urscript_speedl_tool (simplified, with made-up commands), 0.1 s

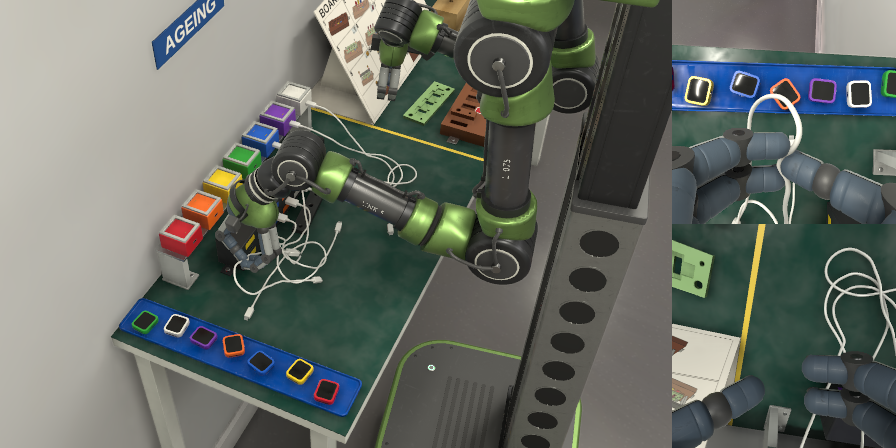R 107 1136 1489, -8 100 1, -12 0 -99, 23, tips 0 -21 129, 12 19 130, -12 19 130. L -159 1119 978, -16 94 -30, -88 0 47, 0, tips 0 6 129, 12 -5 131, -12 -5 131. Base. Camera 1292, 0 72 69, 100 0 0

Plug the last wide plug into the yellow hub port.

right: speedl(in_tool([0.000, 0.000, 0.000, 0.00, 0.00, 0.00]), a=5)
right: rq_move(209)
right: set_thumb([0.000, 0.000, 0.000])
right: set_index([0.000, 0.000, 0.000])
right: set_middle([0.000, 0.000, 0.000])
left: speedl(in_tool([0.032, 0.033, -0.035, -0.02, 0.00, 0.05]), a=5)
left: rq_move(255)
left: set_thumb([0.000, 0.000, 0.000])
left: set_index([0.000, 0.000, 0.000])
left: set_middle([0.000, 0.000, 0.000])
set_base([0.000, 0.000, 0.00])
